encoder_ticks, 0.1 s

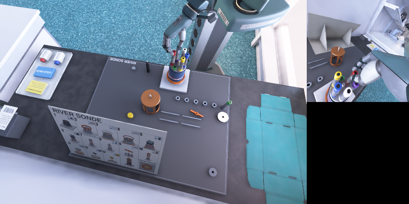R joints 72 6 135 -1 25, 226 -428 233, 28 -2 -96, -4 -100 0, 10, tips 16 32 124, 25 57 126, 6 58 125. Torso joints 612. Base. Camera 621 -610 732, -35 7 -93, 25 97 -2
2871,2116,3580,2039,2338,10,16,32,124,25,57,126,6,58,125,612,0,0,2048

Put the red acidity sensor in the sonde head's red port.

2871,2115,3580,2040,2338,0,16,35,123,24,54,125,6,57,125,612,0,0,2048
